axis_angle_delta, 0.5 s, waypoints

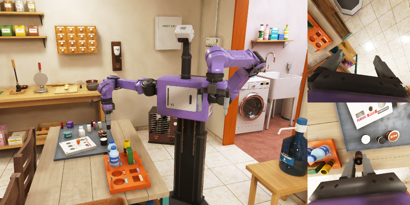R 372 -380 1014, -3 0 -100, -68 -73 2, 24. L 520 273 1231, 0 0 -100, 0 100 0, 94. Base. Camera 1445 457 1534, -86 -42 -29, -44 90 0

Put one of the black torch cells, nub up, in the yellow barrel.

right position: 6.5 14.3 -0.2; rotation: -0.19 0.98 -0.03 3.3; gripper: 1.9
left position: 0.0 0.1 0.0; rotation: -0.83 0.53 -0.15 0.1
base: 0.0 0.0 0.0
